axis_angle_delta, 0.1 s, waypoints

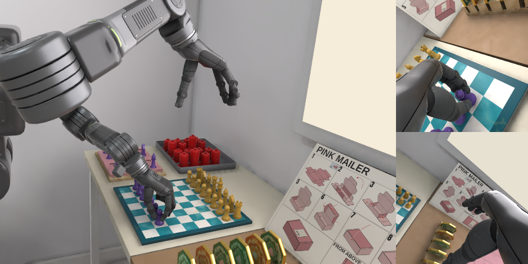R 434 -344 412, 5 0 -100, 100 0 5, 96, tips 15 -12 123, 21 106 124, 4 106 125, -13 107 122, -28 104 102. L 404 -173 37, 5 -3 -100, -87 49 -6, 8, tips 15 -35 124, 23 -58 125, 6 -58 126, -10 -43 56, -22 -42 51. Base. Camera 88 -1032 565, 42 86 -28, 91 -42 7

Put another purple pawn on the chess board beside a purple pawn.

right position: 0.0 0.0 0.0; rotation: -0.47 0.88 0.09 0.4; thumb: 0.0 0.0 0.0
left position: 0.0 0.0 0.3; rotation: 0.28 0.46 -0.84 0.7; gripper: 1.8; thumb: 0.0 0.6 0.0; index: 0.0 -0.6 0.0; middle: 0.0 -0.7 0.0; ring: 0.0 0.1 0.1; little: 0.1 0.1 0.1
base: 0.0 0.0 0.0
